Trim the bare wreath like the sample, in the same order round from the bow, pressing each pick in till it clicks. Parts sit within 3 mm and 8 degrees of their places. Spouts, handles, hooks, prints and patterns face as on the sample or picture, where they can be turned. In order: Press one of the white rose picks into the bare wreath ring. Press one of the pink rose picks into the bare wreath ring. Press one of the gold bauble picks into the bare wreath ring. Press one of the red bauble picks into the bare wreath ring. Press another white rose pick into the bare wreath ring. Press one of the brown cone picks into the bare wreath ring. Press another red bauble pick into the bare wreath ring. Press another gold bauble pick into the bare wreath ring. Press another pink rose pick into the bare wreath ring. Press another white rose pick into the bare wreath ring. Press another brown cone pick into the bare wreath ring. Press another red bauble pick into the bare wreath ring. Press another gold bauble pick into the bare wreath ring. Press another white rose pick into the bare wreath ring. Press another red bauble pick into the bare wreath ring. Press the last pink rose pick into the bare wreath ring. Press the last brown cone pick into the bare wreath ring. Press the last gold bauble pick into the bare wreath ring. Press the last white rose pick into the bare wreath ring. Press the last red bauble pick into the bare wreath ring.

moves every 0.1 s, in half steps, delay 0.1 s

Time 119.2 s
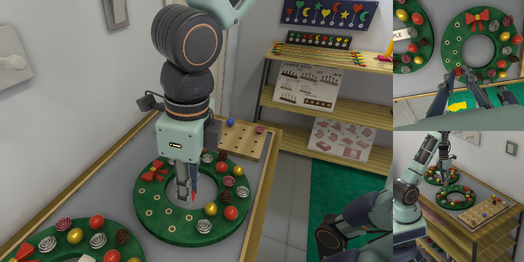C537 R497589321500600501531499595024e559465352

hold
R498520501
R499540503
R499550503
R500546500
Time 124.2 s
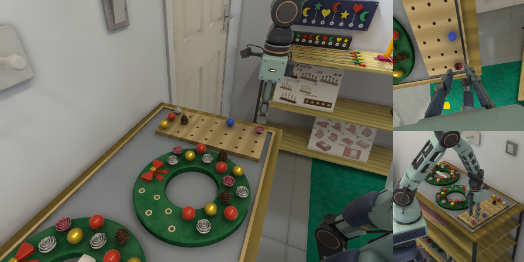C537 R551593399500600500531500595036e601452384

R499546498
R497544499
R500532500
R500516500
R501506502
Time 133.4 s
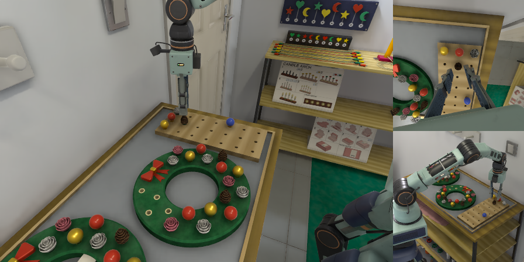C537 R491596411501600500506500600035e568485395

R500542500
R502530499
R500518500
hold
hold
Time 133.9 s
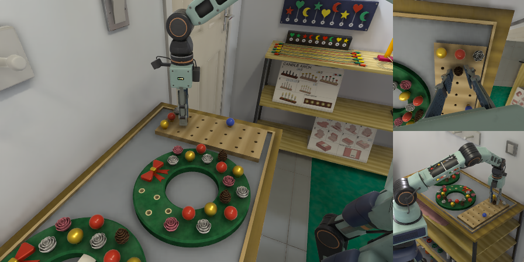C537 R490604411501600500506500600035e565490395

R500500500501500502479
hold
hold
hold
hold
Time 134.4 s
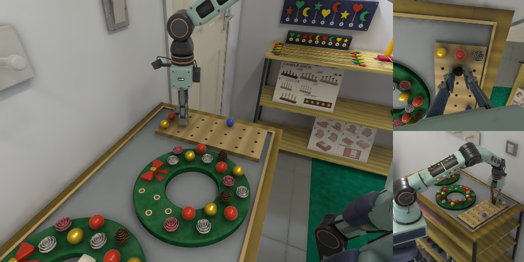C537 R490604411500600500505500600023e565490395

hold
R500496500
R500480500
R501460497
R500438487499508498500
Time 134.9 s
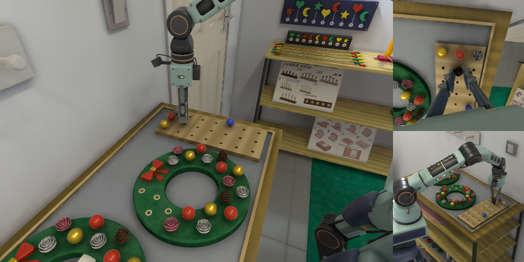C537 R490601411500600500506500600023e566489395

R498430471499516498500
R495448440500520500500
R495474410500520500500
R492492398500520500500e490470461
R494498396497520499500
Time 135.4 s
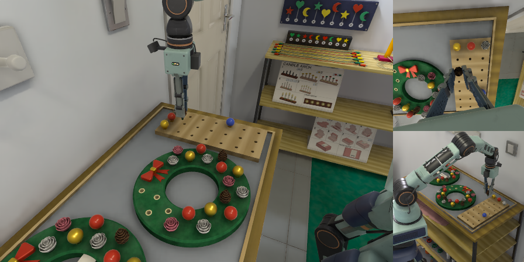C537 R489589396500600501521499598023e567478388

R494500396497520499500
R492500396500518500500
R492500396500518500500
R494500398498518501500
R494500398498520501500
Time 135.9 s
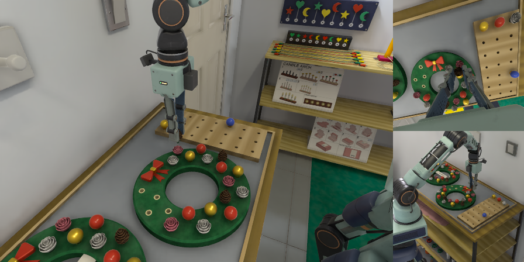C537 R488589367500600500538499592023e562472375

R492500396498520501500
R493500394500520500500
R492500398500520500500e481498449
R494500402500518500500e481502454
R493500411498518501500
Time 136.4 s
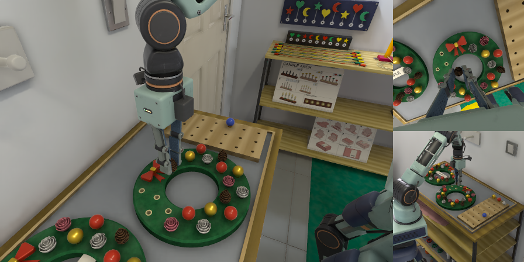C537 R486589339500600500555500584023e557470360

R495500429498520501500
R497500450498518501500
R499500475500512500500
R499500492500504500500
hold
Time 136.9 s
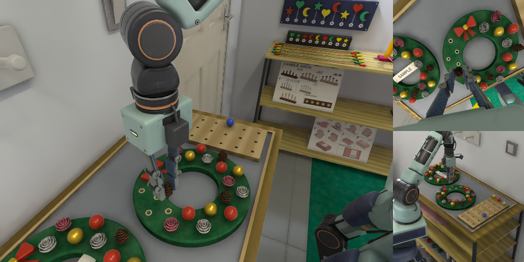C537 R485589325500600500566500575023e554470351

hold
R498520501
R498540501
R499550503
R501544502
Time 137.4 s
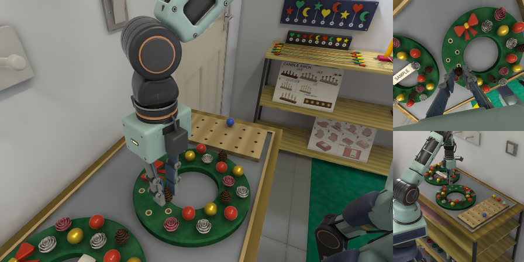C537 R485594325500600500566500575023e552472351

R500536500
R500528500
R500524500
R500524500
R500522500
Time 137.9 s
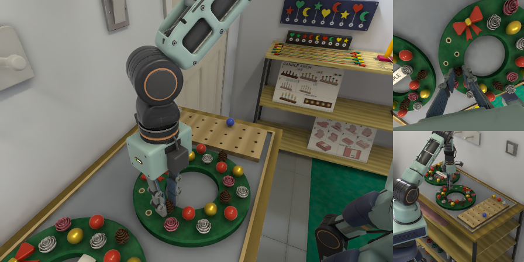C537 R485603325500600500566500575023e549477350

R500528500
R500530500
hold
hold
R500512500
R500496500
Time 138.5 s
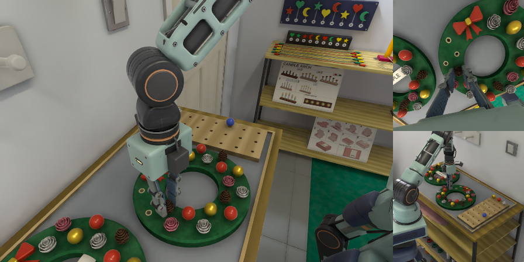C537 R485603325500600500566500575023e548478350

R500492500
hold
hold
R500492500500500500512
hold
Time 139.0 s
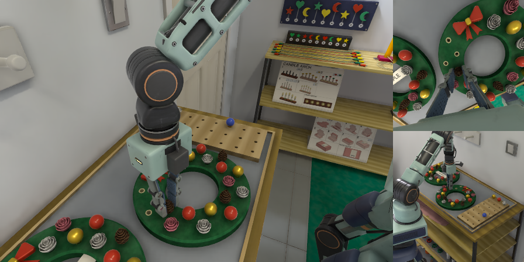C537 R485603325500600500566500575023e549477350

hold
hold
R500492500
R500472500
R499456515500504500500e518480515
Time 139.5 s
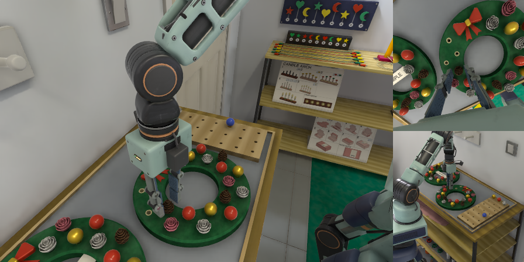C537 R485600325500600500566500575035e550476350

R496452542500510500500
R491464574500514500500
R488482594500514500500
R487496605500514500500
R488502607500514500500
